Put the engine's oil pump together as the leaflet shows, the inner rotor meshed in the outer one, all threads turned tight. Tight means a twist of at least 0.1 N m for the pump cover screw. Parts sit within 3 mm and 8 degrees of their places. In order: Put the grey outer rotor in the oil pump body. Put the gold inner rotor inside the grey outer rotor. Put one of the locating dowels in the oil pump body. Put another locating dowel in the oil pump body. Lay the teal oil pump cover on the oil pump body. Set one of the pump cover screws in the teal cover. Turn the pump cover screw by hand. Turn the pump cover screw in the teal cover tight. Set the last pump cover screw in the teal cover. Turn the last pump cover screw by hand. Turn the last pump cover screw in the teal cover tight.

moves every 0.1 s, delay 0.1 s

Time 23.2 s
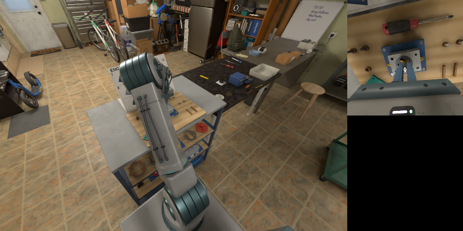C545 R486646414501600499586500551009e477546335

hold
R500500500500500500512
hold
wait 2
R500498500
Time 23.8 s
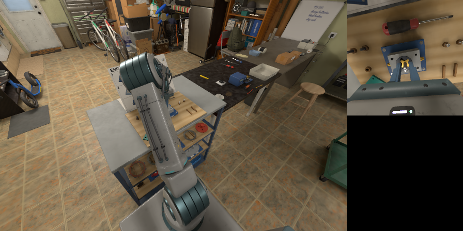C545 R486646414501600499586500551021e477546335

R500494500
R500488499
R500481499
R497479499
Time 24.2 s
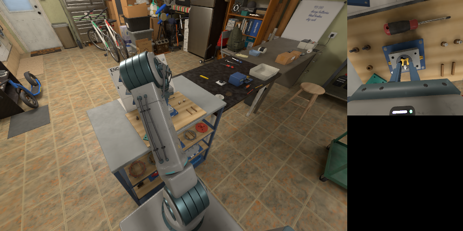C545 R486641413500600499586500551021e478544333

R490484498500499500500
R479491496500498500500
R467498494500498500500
R459504493500497500500
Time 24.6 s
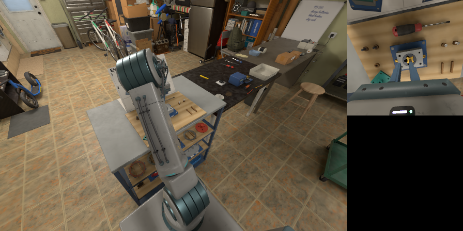C545 R477637412500600500585500553021e475543330

R457508493500497500500
R458511493500497500500
R459515493500496500500
R464517493499496500500
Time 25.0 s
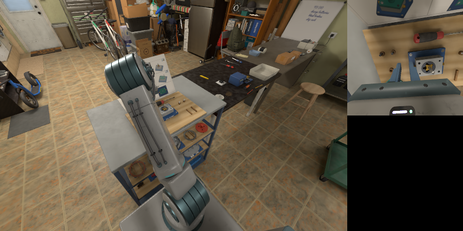C545 R459641409501600500582500557021e468546329

R474518495e484510501
R485516498500499500500
R493512499
R498508499
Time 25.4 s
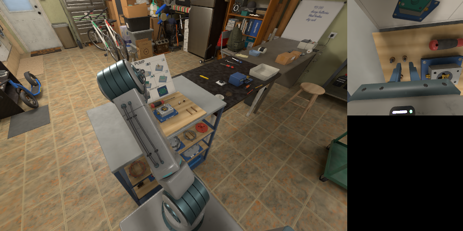C545 R451648408501600499581500559021e463549329

R501506500
hold
R500502500
hold
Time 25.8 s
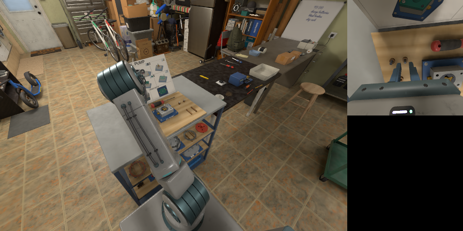C545 R451650408501600499581500559021e463550330

hold
hold
R501504501
R501508501
R500511500
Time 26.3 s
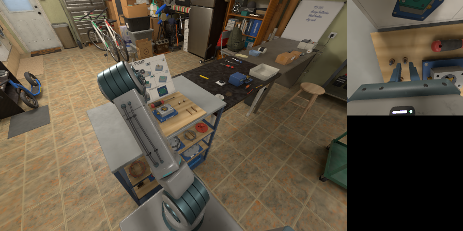C545 R451652408501600499581500559021e463551331

R499512500
R499510500
R500506500
R500503500
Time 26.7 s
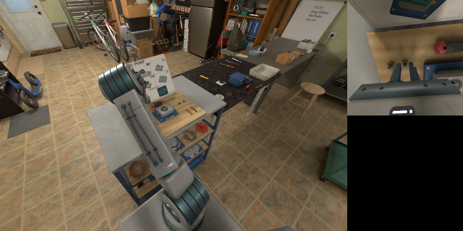C545 R451656408501600499581500559021e462552332

hold
hold
R500500500500499500479
hold
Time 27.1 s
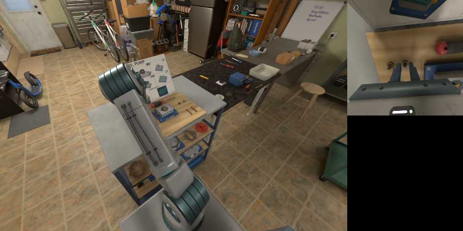C545 R451657408501600499580500559016e462552332

hold
hold
hold
hold
R500492500
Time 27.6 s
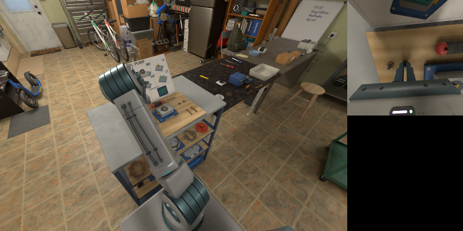C545 R451657408501600499580500560007e462552332

R502484500
R508481501
R515483502
R525483505
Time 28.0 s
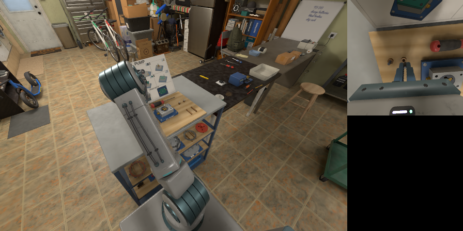C545 R454649408501600499580500560007e465549330

R533482507
R538483508
R538485507
R532490506
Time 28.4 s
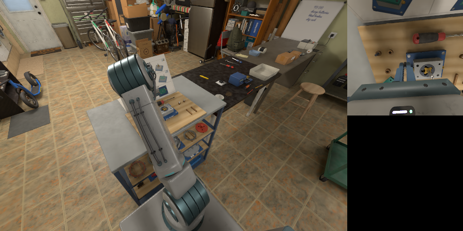C545 R469642411501600499580500560007e473545331

R524496505
R512502503
R504506501e497503502
R500507500
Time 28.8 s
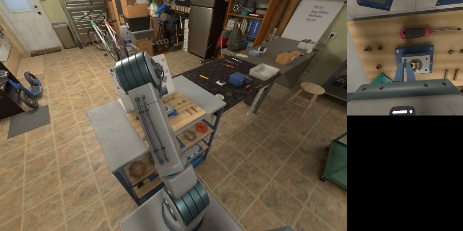C545 R476642412501600499580500560007e474545332

R499505500
hold
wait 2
R500501501
hold
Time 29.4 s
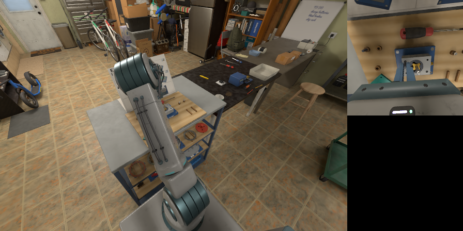C545 R476644413501600499580500560007e474546333

R500502501
R500503501
R500504500
R500505500
